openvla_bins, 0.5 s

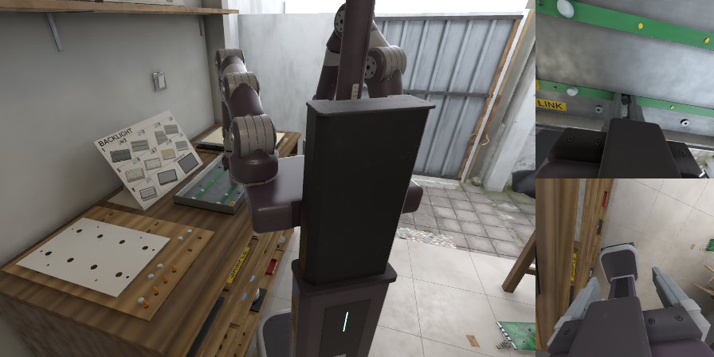R 199 -76 1105, 1 87 50, 98 -11 16, 94. L -139 14 1200, 1 87 49, 31 -47 83, 14. Base. Camera 637, -1 -87 -50

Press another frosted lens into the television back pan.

128 128 128 128 128 128 255 128 134 131 128 128 128 0 128 128 128
